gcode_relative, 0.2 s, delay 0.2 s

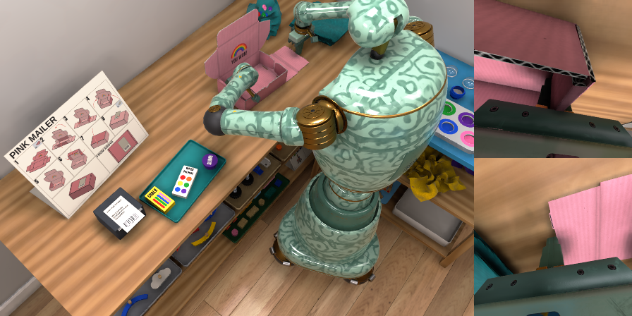R 539 -282 17, 1 -1 -100, 1 100 -1, 0. L 560 116 19, 43 0 -90, 1 100 0, 9. Base. Camera -287 890 1341, 39 -38 -84, -69 -72 0

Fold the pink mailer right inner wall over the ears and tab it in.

T1 G91 G1 X0.0 Y8.2 Z16.2
T2 G91 G1 X0.0 Y0.0 Z0.0 A0.0 B0.0 C0.0 S6.7
